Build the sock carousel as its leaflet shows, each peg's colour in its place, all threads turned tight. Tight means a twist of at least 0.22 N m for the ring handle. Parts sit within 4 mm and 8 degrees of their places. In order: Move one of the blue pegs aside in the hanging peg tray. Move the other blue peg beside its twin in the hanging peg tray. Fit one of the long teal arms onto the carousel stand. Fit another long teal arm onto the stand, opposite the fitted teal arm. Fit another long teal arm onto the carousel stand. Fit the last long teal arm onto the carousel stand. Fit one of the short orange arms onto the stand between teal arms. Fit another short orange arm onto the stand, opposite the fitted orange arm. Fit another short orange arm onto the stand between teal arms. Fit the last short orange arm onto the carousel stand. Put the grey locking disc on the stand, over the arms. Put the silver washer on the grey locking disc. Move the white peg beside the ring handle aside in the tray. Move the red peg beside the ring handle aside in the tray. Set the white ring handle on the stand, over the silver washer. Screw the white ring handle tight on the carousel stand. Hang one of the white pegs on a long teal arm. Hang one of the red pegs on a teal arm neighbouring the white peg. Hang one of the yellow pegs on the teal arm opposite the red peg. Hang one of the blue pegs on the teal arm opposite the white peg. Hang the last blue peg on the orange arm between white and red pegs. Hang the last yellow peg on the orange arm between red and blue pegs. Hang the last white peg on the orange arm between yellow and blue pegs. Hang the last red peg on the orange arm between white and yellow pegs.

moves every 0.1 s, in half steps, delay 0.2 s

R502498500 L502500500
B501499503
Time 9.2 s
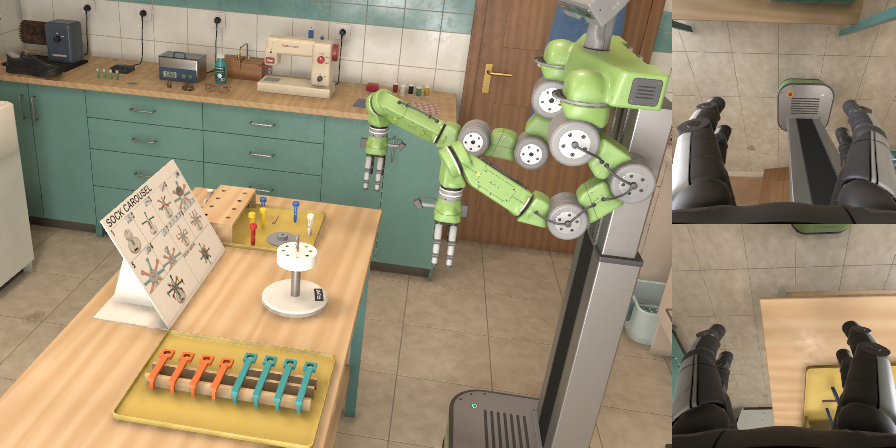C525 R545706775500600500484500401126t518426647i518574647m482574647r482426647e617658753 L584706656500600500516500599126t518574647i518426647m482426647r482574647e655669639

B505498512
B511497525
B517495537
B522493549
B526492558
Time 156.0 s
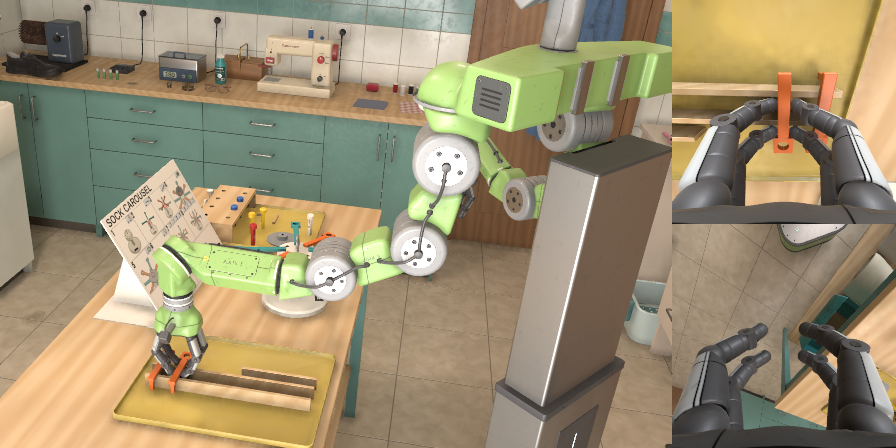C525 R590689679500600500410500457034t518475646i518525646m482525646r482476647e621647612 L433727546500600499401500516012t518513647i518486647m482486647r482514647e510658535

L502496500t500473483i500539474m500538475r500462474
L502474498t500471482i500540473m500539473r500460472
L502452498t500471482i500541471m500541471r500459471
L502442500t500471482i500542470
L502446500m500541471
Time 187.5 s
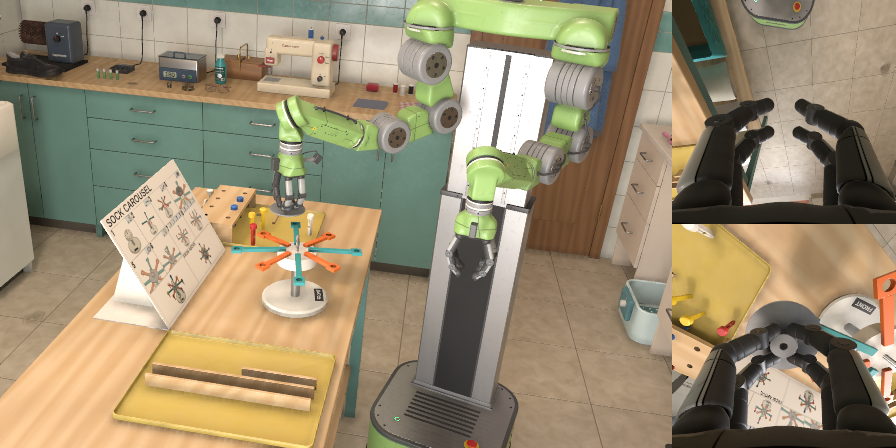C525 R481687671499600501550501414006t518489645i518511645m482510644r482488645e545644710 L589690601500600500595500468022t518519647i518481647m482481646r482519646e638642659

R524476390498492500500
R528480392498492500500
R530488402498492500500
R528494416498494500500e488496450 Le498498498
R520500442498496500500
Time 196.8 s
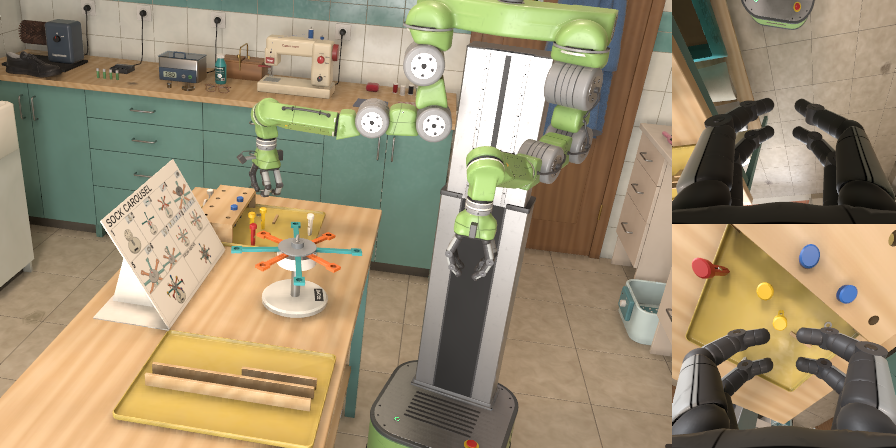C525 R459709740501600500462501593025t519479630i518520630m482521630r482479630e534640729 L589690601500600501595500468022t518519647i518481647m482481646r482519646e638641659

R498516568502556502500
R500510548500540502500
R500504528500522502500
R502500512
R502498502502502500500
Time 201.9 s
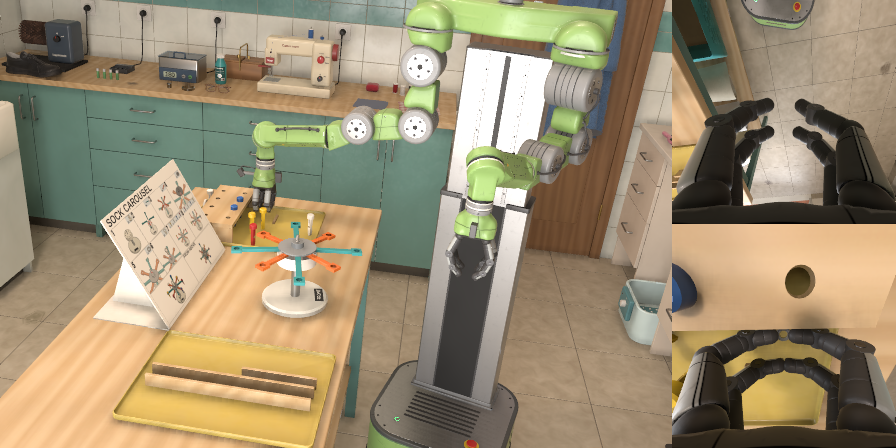C525 R458731758500600500513500599009t519487631i518512631m482506629r482494629e529648736 L589690601500600501595500468022t518519647i518481647m482481646r482519646e638641659

hold
hold
hold
R502488502
R502474500
R504458498
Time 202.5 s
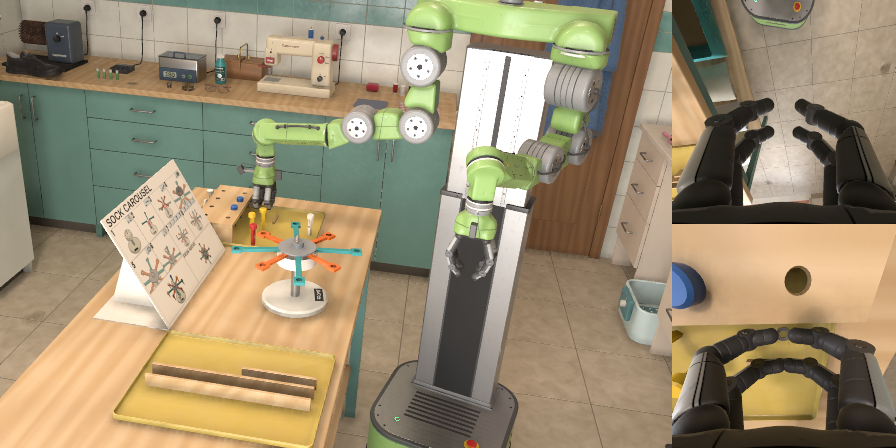C525 R458730758501600500513500599009t519487631i518512631m482506629r482494629e529648736 L589690601500600501595500468022t518519647i518481647m482481646r482519646e638641659

R504446492500498500500
R506444472500492500500
R508450446500488500500
R512460420500482498500
R516466400498478498500
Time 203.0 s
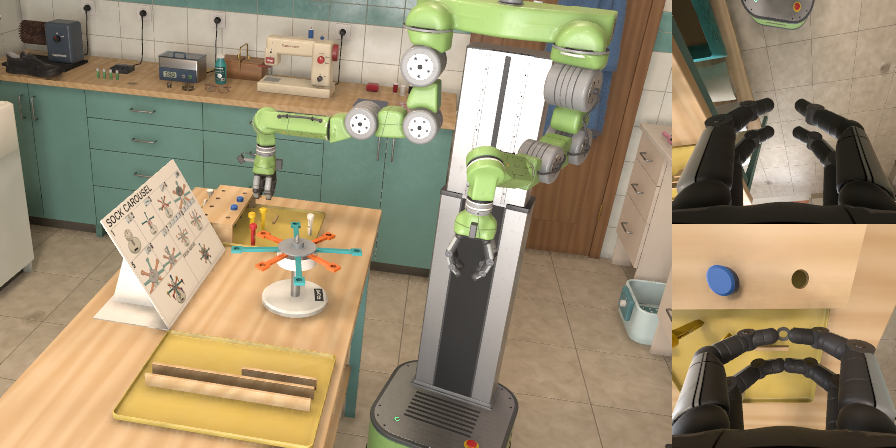C525 R458718754500600500510500600009t519487631i518512631m482506629r482494629e533643733 L589689601500600500595500468022t518519647i518481647m482481646r482519646e638641659

R522470390498476498500
R526472390498476500500
R530470390498474500500
R532470390498472498500
R534468392498472498500
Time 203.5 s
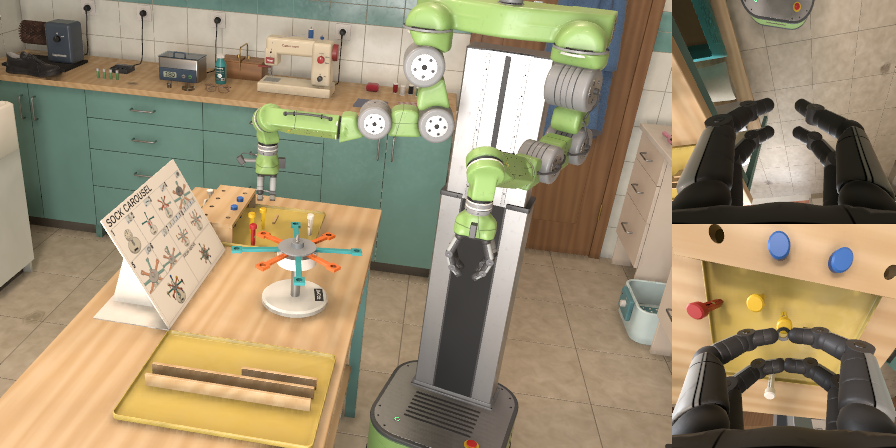C525 R463709727500600500489500599009t519487631i518512631m482506629r482494629e541640724 L589690600501600501595500468022t518519647i518481647m482481646r482519646e638641659

R534470390498472498500
R534470392498472498500
R534468392498472498500
R534468392498472498500
R534468390500472498500t500503499i500493496
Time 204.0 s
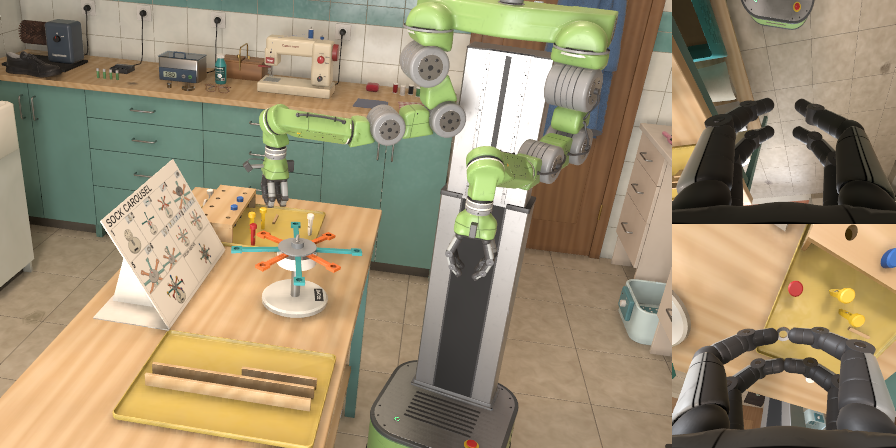C525 R471701698500600500465500594009t519487631i518512631m482506629r482494629e545642717 L589690601501600500595500468022t518519647i518481647m482481646r482519646e638641659

R534468390498472500500
R536468392498474500500
R538468392498474498500
R538468392498474498500
R542472394498474500500
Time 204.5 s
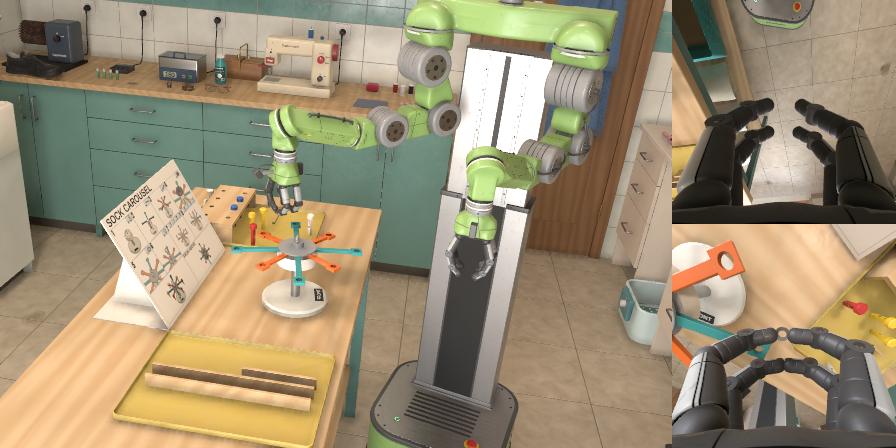C525 R479693669500600501443499582009t519487632i518511630m482506629r482494629e544640708 L589690601500600500595500468022t518519647i518481647m482481646r482519646e638641659

R544476398498476500500
R546482406498478500500t500505496
R542490420498480500500
R532498444498486500500
R520504470498492498500
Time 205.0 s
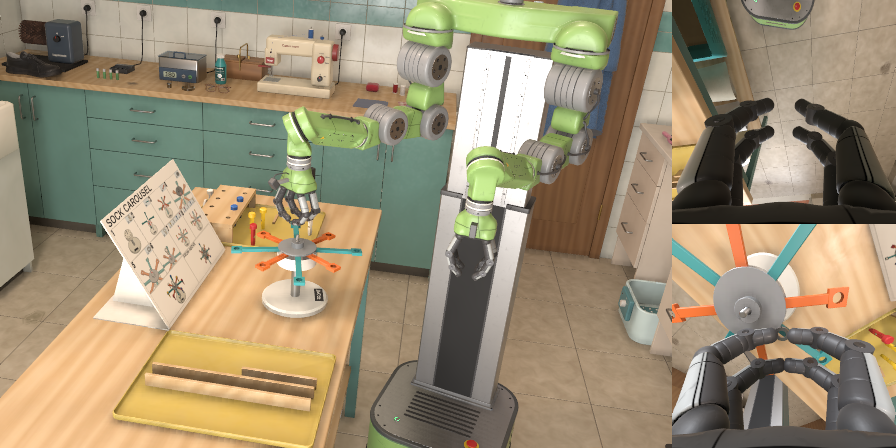C525 R490687642500600501426500567009t519487632i518511630m482506629r482494629e543635697 L589690600500600500595500468022t518519647i518481647m482481646r482519646e638641659

R510502490
hold
R500498502
hold
hold
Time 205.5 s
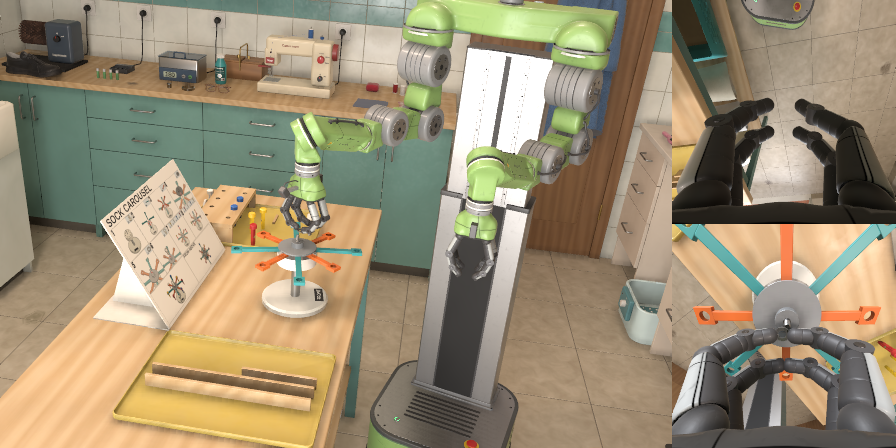C525 R493688636501600500422501563009t519487631i518511630m482506629r482494629e542635695 L589690601500600500595500468022t518519647i518481647m482481646r482519646e638641659

R500500502t500505497i500495498
R498504502
R496508502500500502500e496516496 Le498498498
R496512504
R498514504
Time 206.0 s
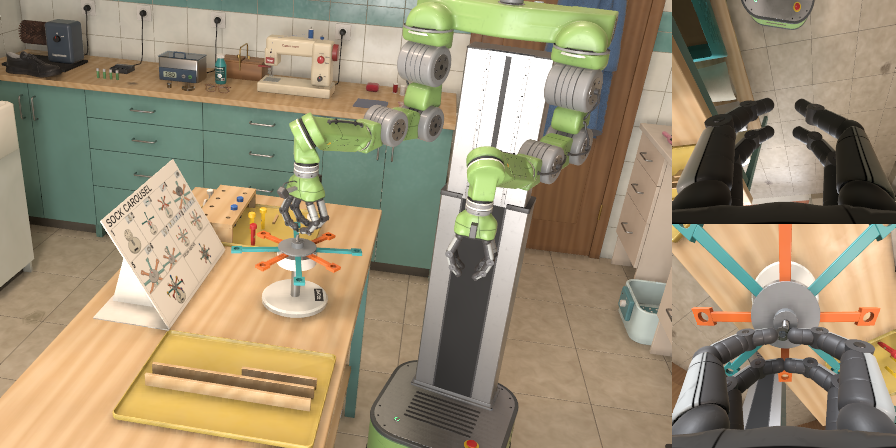C525 R492688636501600500422501563009t519487631i518512631m482506629r482494629e542636694 L590690600500600501595500468022t518519647i518481647m482481646r482519646e638641659

R498512502
R500510502
R502508502
hold
hold
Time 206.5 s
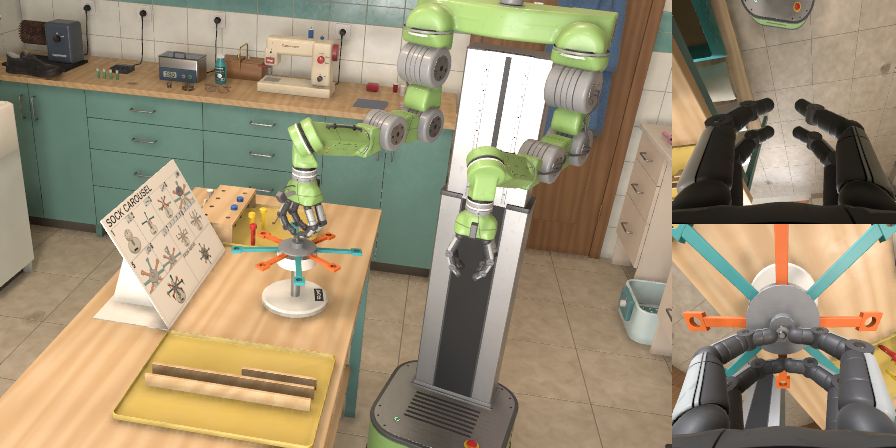C525 R491691636500600500422500563009t519487631i518512631m482506629r482494629e542638694 L590690601500600501595500468022t518519647i518481647m482481646r482519646e638641659

hold
hold
R502510502
R500520504
R500516502
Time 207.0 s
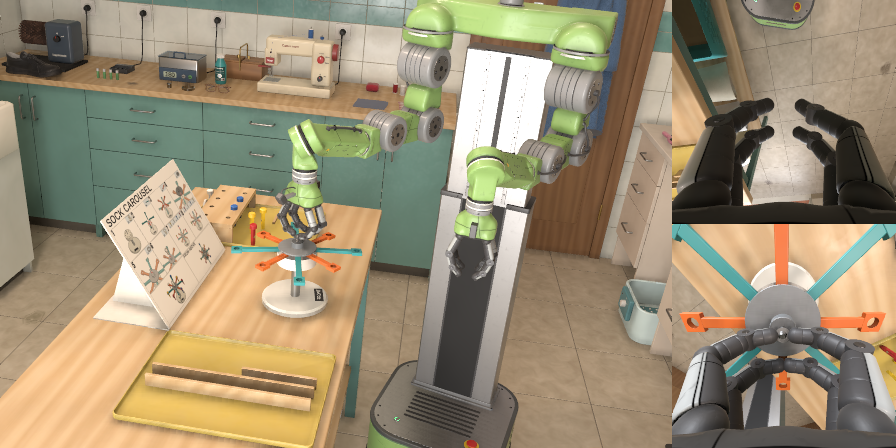C525 R491692636500600500422500563009t519487631i518512631m482506629r482494629e542639694 L590690600500600501595500468022t518519647i518481647m482481646r482519646e638641659

R502506502
hold
hold
Rt500503499i500495498m500497499r500503499
Rt500501499i500498499m500499499r500501499
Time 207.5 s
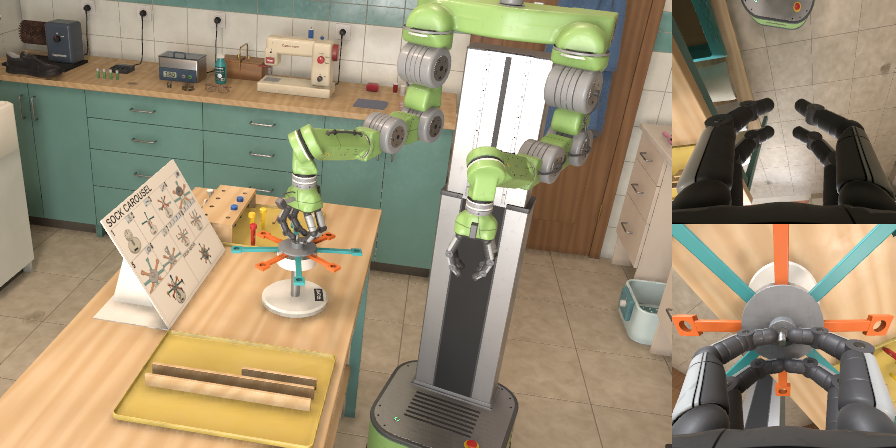C525 R491695636500600500422500563009t519487631i518512631m482506629r482494629e542640694 L590690601500600501595500468022t518519647i518481647m482481646r482519646e638641659

Rt500499500i500501500m500501500r500499500
Rt500498500i500502500
Rt500498500i500503500m500502500r500498500
Rt500497500i500503500m500503500r500497500
R502498502t500494500i500506500m500508500r500492500
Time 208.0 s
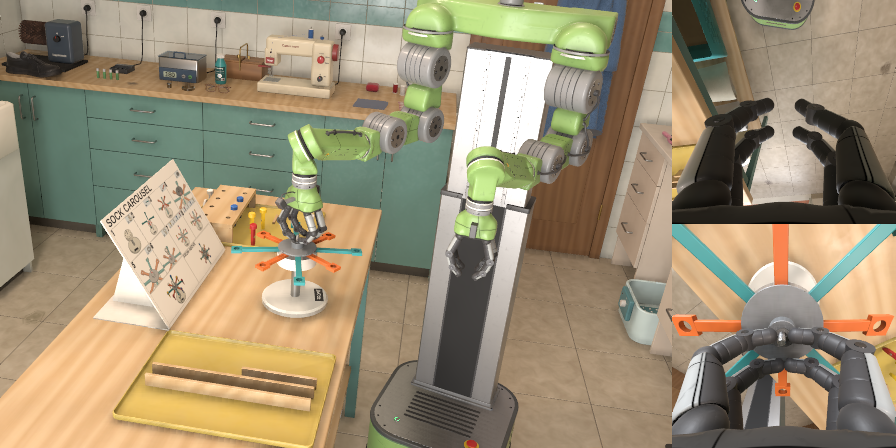C525 R491695636500600500422500563011t519486631i518513631m482508630r482492630e542640695 L589690601500600501595500468022t518519647i518481647m482481646r482519646e638641659

Rt500488500i500511500m500514501r500486501
Rt500487501i500511500m500514501r500486501
Ri500507500
Rt500498500m500506500r500495500
Rt500503499
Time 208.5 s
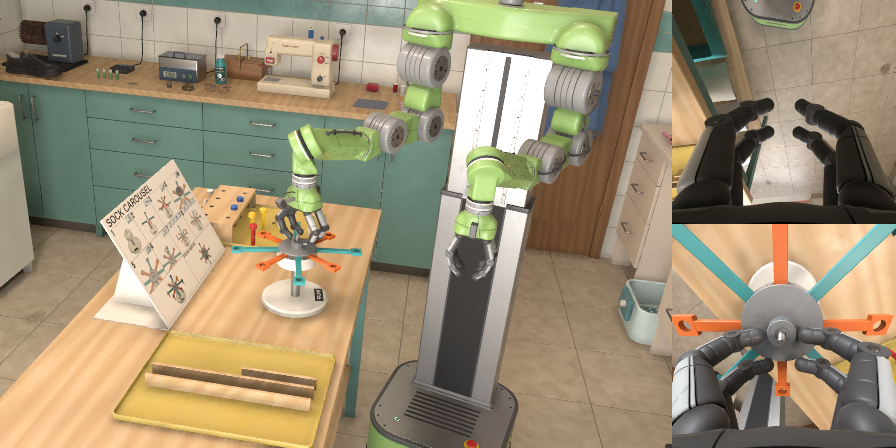C525 R491695637500600500422500563037t519472631i518525631m482522631r482477631e542640695 L589690601500600501595500468022t518519647i518481647m482481646r482519646e638641659

Rr500499500
hold
R502496502
R502488502
R500476504
R498462512502496500500e496488498
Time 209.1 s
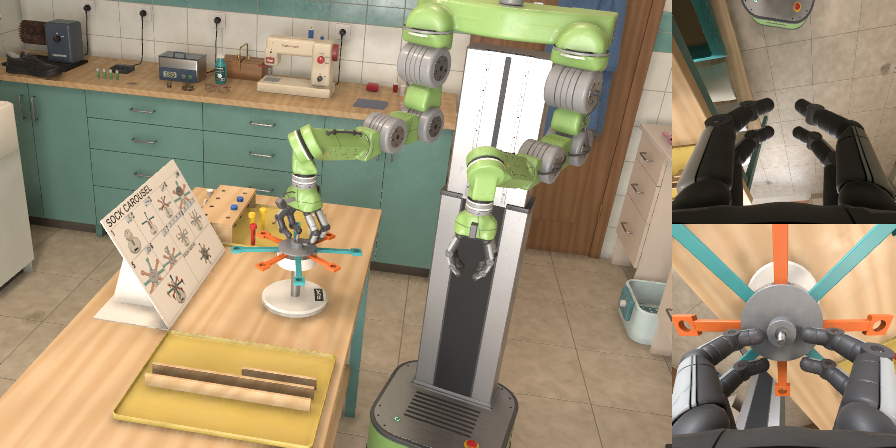C525 R491695637500600500422500563035t519475630i518525631m482525631r482475631e542640695 L590690601500600501595500468022t518519647i518481647m482481646r482519646e638641659

R492456526502490500500e494494504
R480466554504482502500
R468486582506472502500
R462506602508464502500
R462520612508460502500
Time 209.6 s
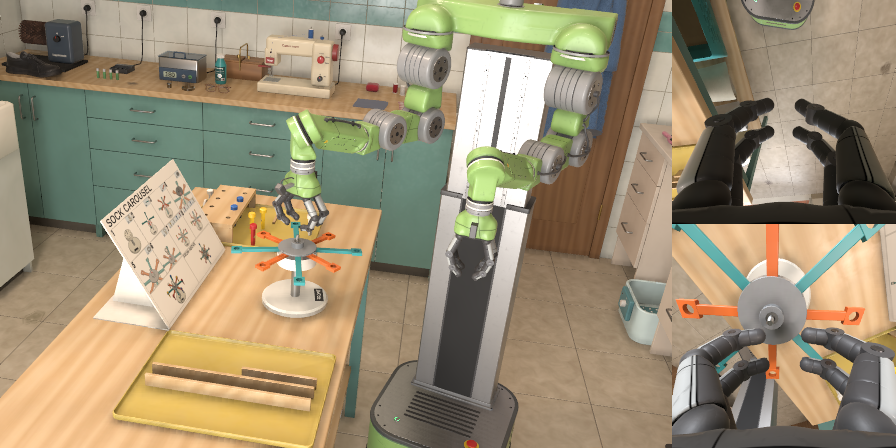C525 R488686644499600502417498555034t519475630i518525631m482525630r482475631e542639699 L590690600500600501595500468022t518519647i518481647m482481646r482519646e638641659

R464528616510458502500
R464530614510458502500
R464530614512456502500
R464530612512456500500
R464532612512456500500
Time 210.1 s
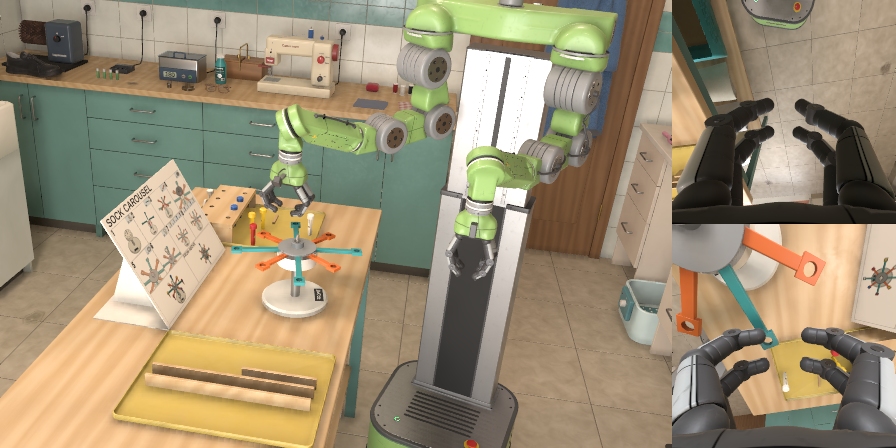C525 R478692674496600508402494520035t519475630i518525631m482525630r482475631e545647710 L589690601500600501595500468022t518519647i518481647m482481646r482519646e638641659

R462532612514456500500
R460532614514454500500
R460530612514454500500
R462530608514456498500
R466528600514458498500
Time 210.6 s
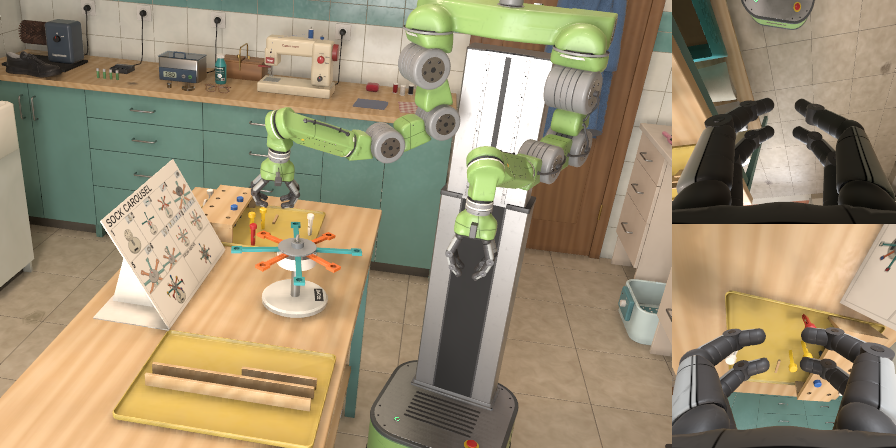C525 R467701704492598515402495479035t519475630i518525631m482525630r482475631e544657717 L589690601500600501595500468022t518519647i518481647m482481646r482519646e638641659

R476520578510468500500
R486512550508480500500
R494504524506490500500
R498500508
R502498502500500502500
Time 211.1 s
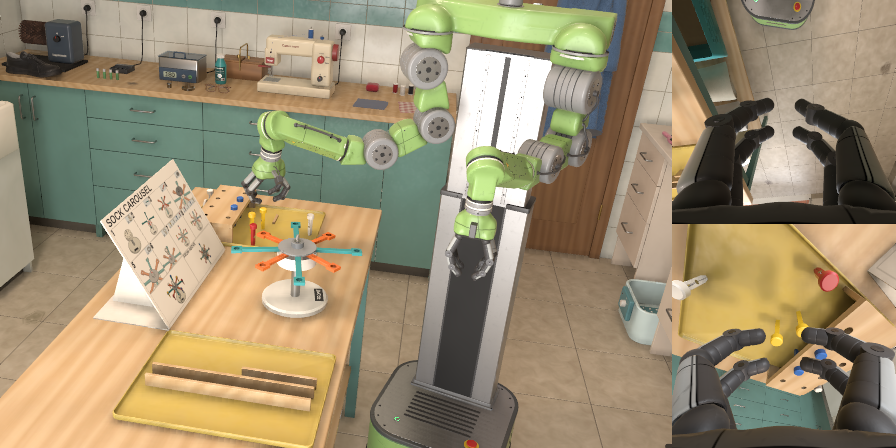C525 R460707724489597521412501452035t519475630i518525631m482525630r482475631e542661720 L589689601500600501595500468022t518519647i518481647m482481646r482519646e638641659

hold
hold
hold
B496500503
B490499508
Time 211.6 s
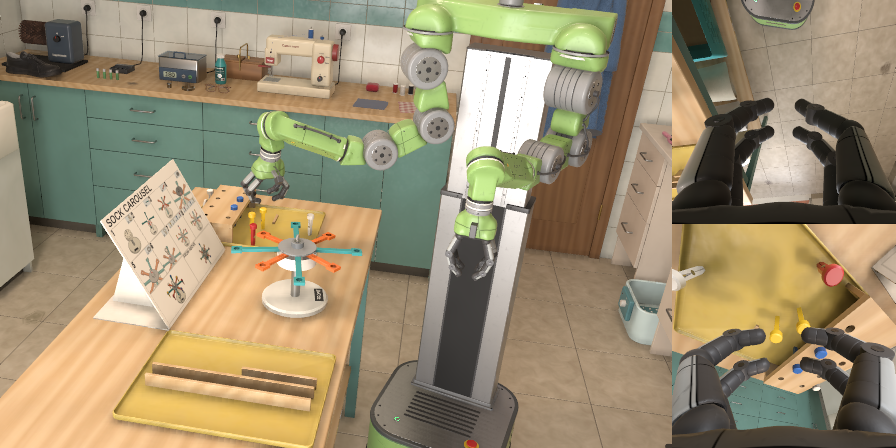C525 R460707724488597521413500451035t519475630i518525631m482525630r482475631e542661720 L589690601500600501595500468022t518519647i518481647m482481646r482519646e638641659

B482498515
B475498521
B468498526
B462497531
B456496536
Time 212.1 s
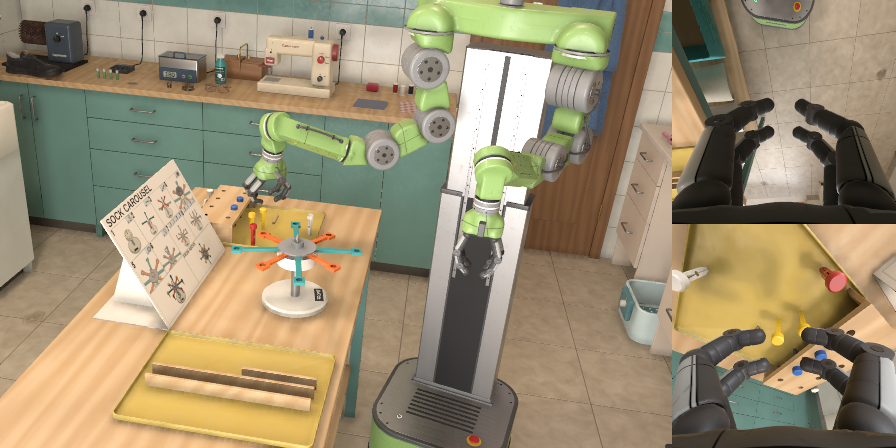C525 R462707724487597521415500447035t519475630i518525631m482525630r482475631e546661726 L598690607501600501596500472022t518519647i518481647m482481646r482519646e645641670

B450495541
R500500500 B444495546
B440494549
B436493552
B433493555
